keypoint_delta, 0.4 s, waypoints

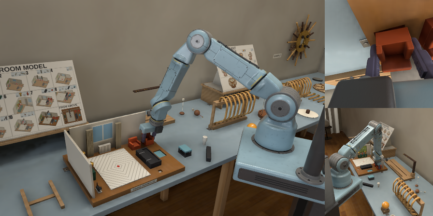R -5 676 1171, -16 98 10, -81 -7 -58, 45. Base. Camera 702, 3 40 92, 100 -7 0

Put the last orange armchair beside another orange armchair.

R500506492494495514510502523 B500500500
